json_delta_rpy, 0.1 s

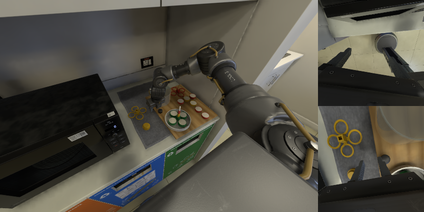R 596 -300 993, 28 -1 -96, 0 -100 1, 38. L 351 330 1313, 0 0 -100, -34 -94 0, 110. Base. Head -32 46. Camera 119 -42 1578, 59 -37 -72, -53 -85 0

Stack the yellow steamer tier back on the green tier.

{"right": {"position": {"x": 14.5, "y": 16.1, "z": -6.1}, "rotation": {"roll": 0.3, "pitch": -3.3, "yaw": -0.4}}}
